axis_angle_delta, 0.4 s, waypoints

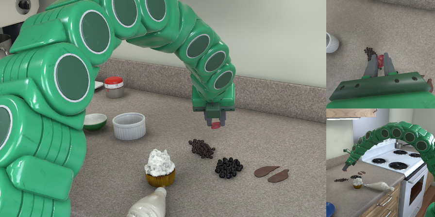R 851 136 1006, 52 29 -80, 48 -88 -1, 21. Camera -178 -523 1517, 73 58 -36, 60 -80 -8

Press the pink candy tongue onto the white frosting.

position: -13.7 3.2 4.1; rotation: -0.54 0.84 -0.04 1.5; gripper: 2.1
